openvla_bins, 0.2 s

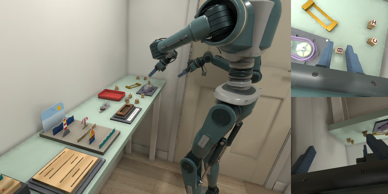R 265 -171 1239, -67 43 60, -47 38 -80, 110. L 38 -163 1236, -67 62 41, 20 -38 90, 28. Base. Camera 438, 5 -91 -41

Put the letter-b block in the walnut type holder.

128 128 128 128 128 128 255 128 133 130 128 128 128 64 128 128 128
